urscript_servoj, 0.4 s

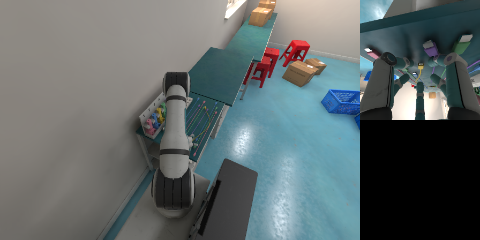R joints 63 64 121 33 -39 -30, 191 -444 27, -9 -56 -82, 46 -76 47, 52, tips 0 -35 143, 37 -10 143, 20 27 146, -20 28 146, -32 -11 146. Torso joints 851. Base. Head -62 50. Camera -24 116 993, 30 -57 -76, -88 -47 0
servoj([1.0998, 1.1106, 2.1138, 0.5692, -0.6780, -0.5320])
rq_move(171)
set_thumb([0.000, -0.035, 0.143])
set_index([0.037, -0.010, 0.143])
set_middle([0.020, 0.027, 0.146])
set_ring([-0.020, 0.028, 0.146])
set_little([-0.032, -0.011, 0.146])
set_torso([0.851])
set_base([0.000, 0.000, 0.0000])
set_head([-1.0808, 0.8659])

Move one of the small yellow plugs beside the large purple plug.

servoj([1.0964, 1.0869, 2.1367, 0.5798, -0.6761, -0.5434])
rq_move(202)
set_thumb([0.000, -0.035, 0.147])
set_index([0.034, -0.011, 0.147])
set_middle([0.020, 0.029, 0.147])
set_ring([-0.021, 0.028, 0.147])
set_little([-0.033, -0.011, 0.147])
